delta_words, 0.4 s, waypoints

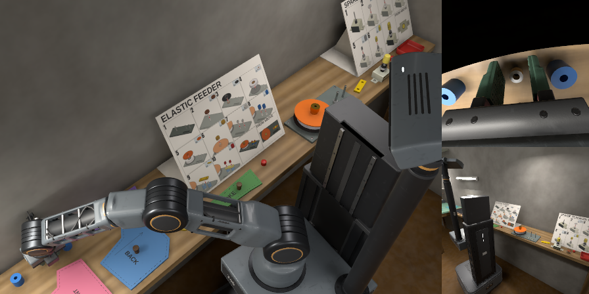R -478 1088 557, -23 94 25, 73 -1 68, 34. Base. Camera 1906, 0 75 66, 100 0 0

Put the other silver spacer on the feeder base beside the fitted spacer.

R right 0 tipaway 0 close 34 B500500500
